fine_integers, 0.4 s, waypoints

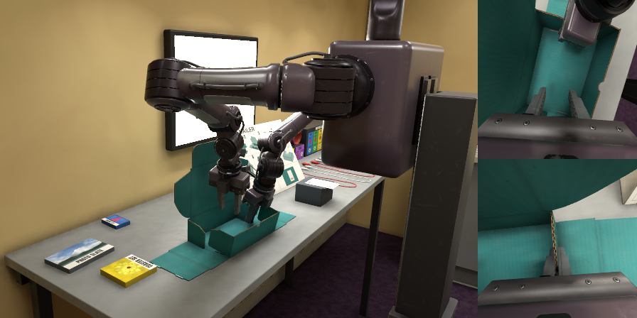R 472 -109 938, 35 0 -94, 0 -100 0, 3. L 441 40 1031, 13 -20 -97, -98 -18 -9, 41. Base. Camera -257 914 1474, 59 -77 -25, -79 -61 3
47223,-10925,93776,-30879,10,-5639,298,44103,4023,103065,23339,-19606,3588,4148,0,0,0

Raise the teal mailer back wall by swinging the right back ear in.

46514,-11003,92808,-30923,-36,-5445,350,43259,13413,103536,27750,-13221,4122,668,-32,0,-4
